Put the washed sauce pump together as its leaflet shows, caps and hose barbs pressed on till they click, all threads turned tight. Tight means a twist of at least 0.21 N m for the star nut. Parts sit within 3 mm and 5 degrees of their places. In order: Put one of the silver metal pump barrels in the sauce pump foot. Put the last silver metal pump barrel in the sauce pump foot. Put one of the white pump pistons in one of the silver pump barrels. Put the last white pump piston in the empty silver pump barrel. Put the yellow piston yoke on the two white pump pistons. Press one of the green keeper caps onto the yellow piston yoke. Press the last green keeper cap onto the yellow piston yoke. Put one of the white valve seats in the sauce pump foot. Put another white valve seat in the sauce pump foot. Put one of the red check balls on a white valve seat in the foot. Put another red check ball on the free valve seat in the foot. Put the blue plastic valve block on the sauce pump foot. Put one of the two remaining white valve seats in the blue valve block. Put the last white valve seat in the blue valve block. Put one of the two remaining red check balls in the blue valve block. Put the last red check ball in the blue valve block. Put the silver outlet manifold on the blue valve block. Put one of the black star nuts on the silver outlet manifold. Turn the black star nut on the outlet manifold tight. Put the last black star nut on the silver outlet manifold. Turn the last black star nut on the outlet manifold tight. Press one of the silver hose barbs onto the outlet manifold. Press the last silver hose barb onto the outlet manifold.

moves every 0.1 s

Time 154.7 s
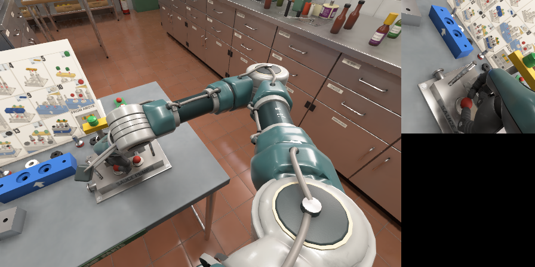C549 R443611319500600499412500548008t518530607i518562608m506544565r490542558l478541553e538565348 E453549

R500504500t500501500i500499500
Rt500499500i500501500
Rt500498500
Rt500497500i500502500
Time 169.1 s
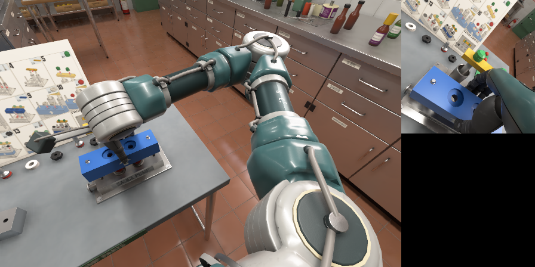C549 R448595323498600499445500584050t515513625i521578625m504578625r488578621l473574609e532549349 E453549

R500504499
R500505498
R500505498
R500504498
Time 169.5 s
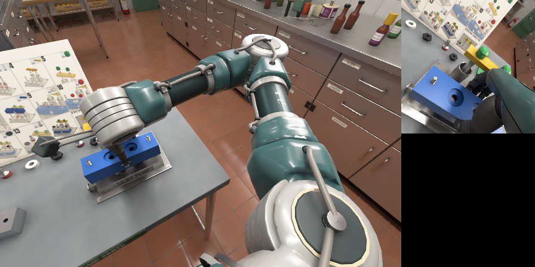C549 R448597323498600499445500584050t515513625i521578625m504578625r488578621l473574609e532550349 E453549

R500504499
R500504499
R500505499
R500504499
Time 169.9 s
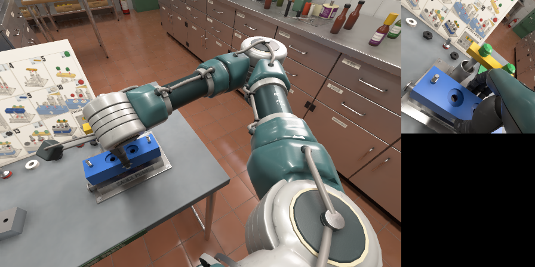C549 R448599323498600499445500584050t515513625i521578625m504578625r488578621l473574609e532551349 E453549

R500504498
R500504498
R500505499t500538489r501495499
R500505499
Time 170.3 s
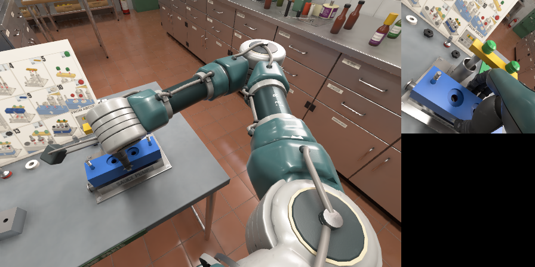C549 R448602323498600499445500584050t515513625i521578625m504578625r488578621l473574609e532552349 E453549

R500504499
R500504498
R500504499
R500504499
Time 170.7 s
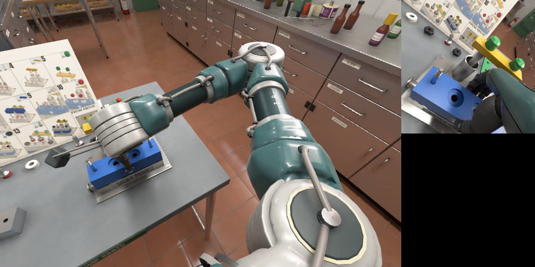C549 R448605323498600499445500584050t515513625i521578625m504578625r488578621l473574609e532554349 E453549

R500503499
hold
hold
R500498499
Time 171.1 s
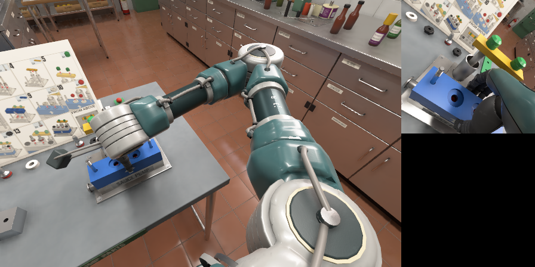C549 R448605323498600499445500584050t515513624i521578625m504578625r488578621l473574609e532554349 E453549

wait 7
R500499498t500530493i500483497m500492498r500497500
Rt500510499i500494499m500497499r500499500
Rt500499500i500501500m500501500r500501500l500501500
Rt500499500i500501500m500501500r500501500l500502500
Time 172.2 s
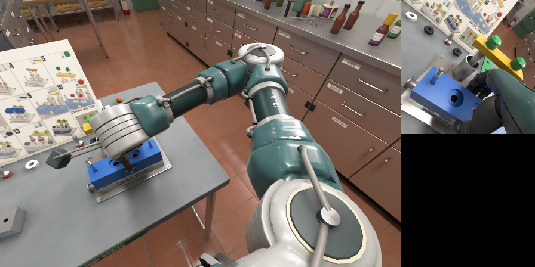C549 R448605323498600499445500584052t515512625i521579625m504579625r488579622l473574609e532554349 E453549

Rt500499500i500502500m500502500r500502500l500503500
Rt500499500i500502500m500502500r500503500l500503500
R500500499t500494499i500505500m500505500r500506500l500507500
Rt500493500i500508500m500508500r500508500l500512500
Rt500496500i500506500m500505500r500505500
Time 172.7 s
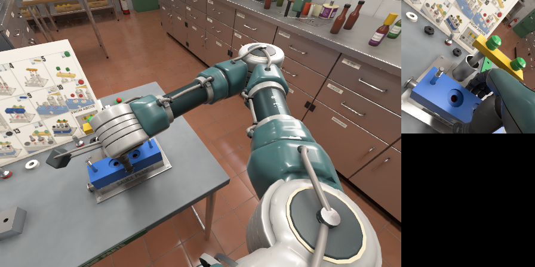C549 R448605323498600499445500584064t515506624i521585626m504585625r488585622l473583610e532554349 E453549

Ri500502500
R500498498t500502500l500502500
R500492498
R500482498
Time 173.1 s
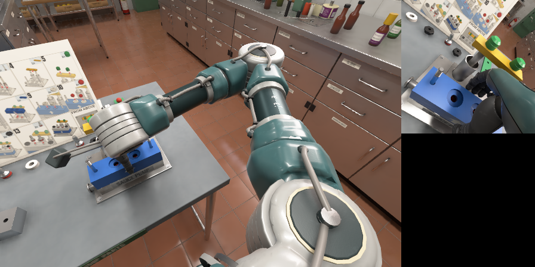C549 R448604323498600499445500584066t515506624i521587626m504587625r488587622l473590609e532554349 E453549

R500467498t500501500
R500455498
R500446498e500474498
R499444498500499499500e498472497
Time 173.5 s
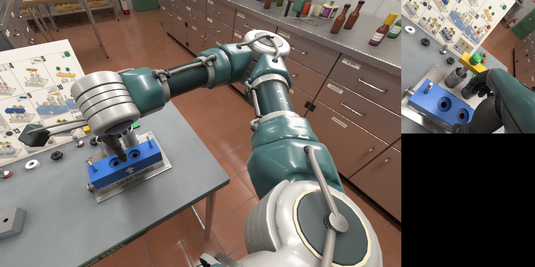C549 R448588323498600499446500584066t515506624i521587626m504587625r488587622l473590609e532546349 E453549

R495448498500498500500e496476497
R492457499500497500500e495483498
R492469499e494486498
R494479499500498500500
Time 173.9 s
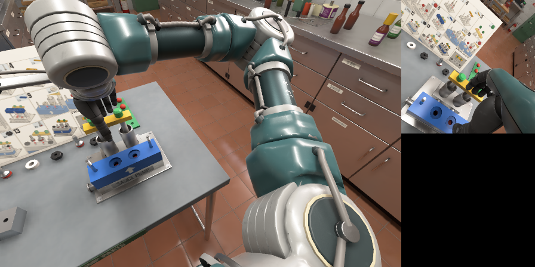C549 R446571323498600499444500583066t515506624i521587626m504587625r488587622l473590609e529538348 E453549

R497490499
R499496499
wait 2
R500500498
hold
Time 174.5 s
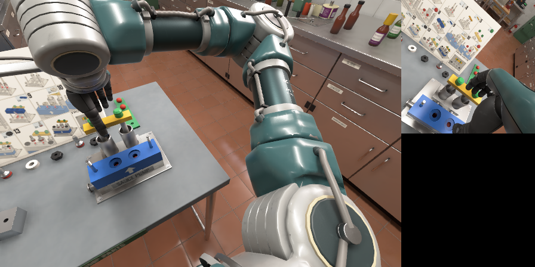C549 R445567323498600499443500582066t515506624i521587626m504587625r488587622l473590609e528537348 E453549

hold
R500501498
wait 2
R501499498
hold
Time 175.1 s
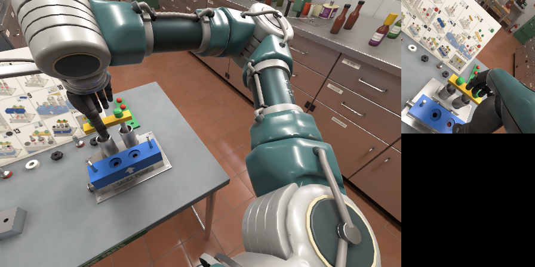C549 R445568323498600499443500582066t515506624i521587626m504587625r488587622l473590609e528537348 E453549

hold
Ri500501500m500499500
Rt500496501i499505501m500489498r500493499l500498500
Rt500489500i497512500m501466480r500473490l502481501
Rt500484499i495515498m502461462r502456466l506456487
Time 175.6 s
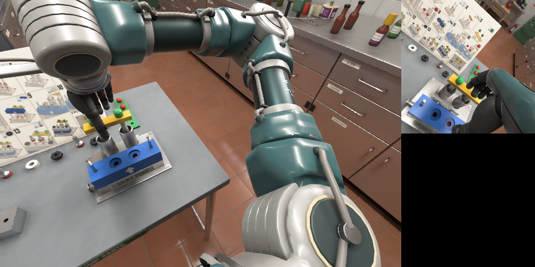C549 R445568323498600499443500582066t515502625i520594626m504572620r488577619l473584610e529537348 E453549

Rt500486498i495512497m502471458r502463450l506454466
Ri497507498r502482458l504471455
Rl501493466
Rm500499494l500502485
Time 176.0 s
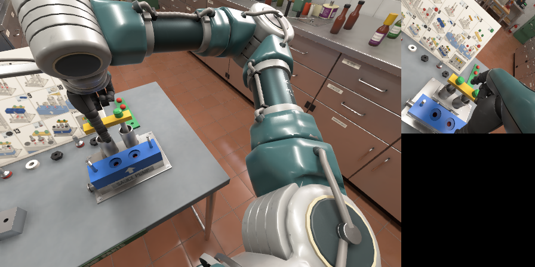C549 R445568323498600499443500582071t515488623i515606623m506543579r490540568l479538566e529537348 E453549

Rm500501495r500500498l501500496
Rl501500498
R496502498500499500500t500510502i500495502l500500497
R489507499500497500500t500515501i500489502
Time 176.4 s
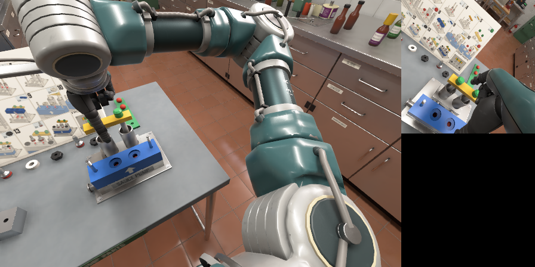C549 R444568323498600499442500582069t515490624i515605624m506544574r490540566l479539561e528537348 E453549

R478514500500495500500t500515499i500489501
R468520501500492500500t500510494i500488498
R460525502500489500500t500509488i500489491
R456528502501488500500t501511484i501487484
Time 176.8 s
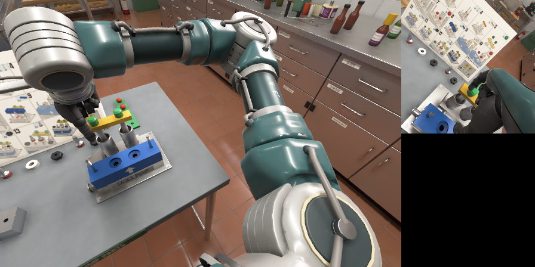C549 R433575324499600498434501575043t515508619i515587622m506544574r490540566l478539560e521541348 E453549

R454529502501488500500t500505491i501490485
R453530502501487501500t500505493i500497492
R453529503500487501500t499502499i499500501e474516497
R454530503500487501500t500507498i500496501m500500498r500501498l501500498e473513495
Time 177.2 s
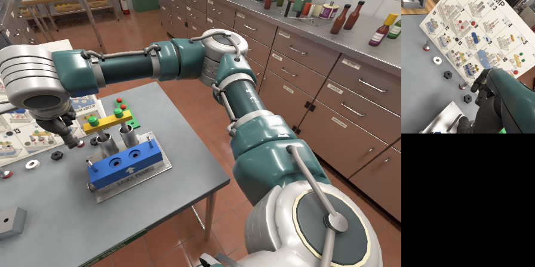C549 R414588325500600499422501562031t516516608i516579609m506544574r490540566l478539560e509547347 E453549

R454529503500488501500t500500501i500499499m500499500r500501500l501500500
R453530502501488501500t501503500i501495497m500500499r500500499l500500499
R453530502501488501500t500498499i500501498m500500501r500500501l500500501
R453530502501487502500m500500501
